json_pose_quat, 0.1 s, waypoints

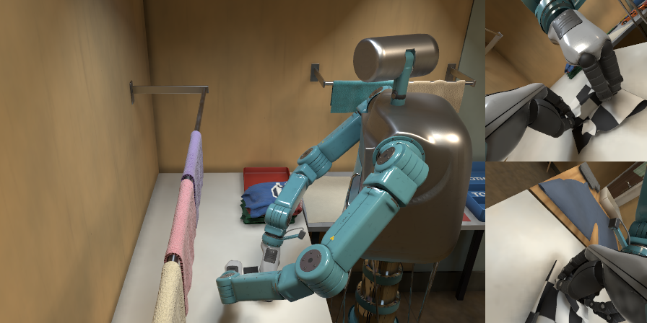R 364 168 37, 18 -19 -96, 2 98 -19, 0, tips 16 40 123, 21 54 125, 4 54 124. L 457 189 36, 9 -36 -93, -23 90 -37, 0, tips 15 -44 122, 21 -54 124, 4 -51 123. Base. Camera 220 1208 986, 18 -88 -45, -98 -21 0
{"right": {"position": [0.364, 0.168, 0.037], "rotation": [0.092, 0.002, 0.991, -0.097], "gripper": 0.000, "thumb": [0.016, 0.040, 0.123], "index": [0.021, 0.054, 0.125], "middle": [0.004, 0.054, 0.124]}, "left": {"position": [0.457, 0.189, 0.036], "rotation": [0.020, -0.124, 0.974, -0.190], "gripper": 0.000, "thumb": [0.015, -0.044, 0.122], "index": [0.021, -0.054, 0.124], "middle": [0.004, -0.051, 0.123]}, "base": [0.000, 0.000, 0.000]}

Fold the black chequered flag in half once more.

{"right": {"position": [0.365, 0.173, 0.038], "rotation": [0.084, 0.004, 0.995, -0.061], "gripper": 0.017, "thumb": [0.015, 0.031, 0.124], "index": [0.021, 0.063, 0.126], "middle": [0.004, 0.061, 0.125]}, "left": {"position": [0.455, 0.193, 0.034], "rotation": [0.016, -0.124, 0.981, -0.151], "gripper": 0.017, "thumb": [0.015, -0.030, 0.124], "index": [0.021, -0.063, 0.125], "middle": [0.004, -0.063, 0.125]}}
